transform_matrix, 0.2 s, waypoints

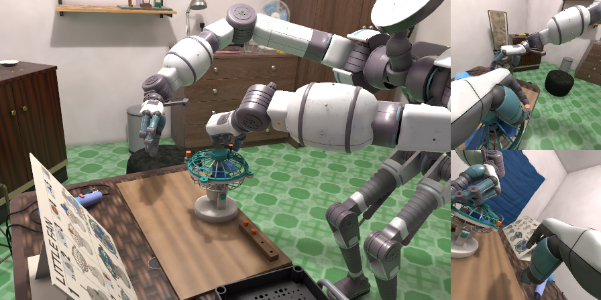R 934 -175 872, 28 49 -82, 41 71 57, 38, tips 21 18 153, 21 98 154, 9 54 93. L 740 -43 905, -44 -36 -82, -64 77 1, 1, tips 21 -43 153, 24 -73 155, 9 -56 79. Base. Camera 1246 836 1338, -45 -80 -40, -88 47 5
right matrix: -0.869 0.410 0.276 0.934 0.495 0.715 0.494 -0.175 0.006 0.566 -0.824 0.872; gripper: 0.038; thumb: 0.021 0.018 0.153; index: 0.021 0.098 0.154; middle: 0.009 0.054 0.093
left matrix: -0.625 -0.643 -0.442 0.740 -0.532 0.765 -0.361 -0.043 0.571 0.009 -0.821 0.905; gripper: 0.001; thumb: 0.021 -0.043 0.153; index: 0.024 -0.073 0.155; middle: 0.009 -0.056 0.079
base: 0.000 0.000 0.000

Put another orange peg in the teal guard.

right matrix: -0.869 0.411 0.276 0.934 0.495 0.715 0.494 -0.175 0.006 0.566 -0.824 0.872; middle: 0.009 0.055 0.093
left matrix: -0.625 -0.644 -0.441 0.740 -0.533 0.765 -0.362 -0.043 0.570 0.009 -0.821 0.902; gripper: 0.000; thumb: 0.023 -0.050 0.151; index: 0.025 -0.067 0.153; middle: 0.009 -0.056 0.078
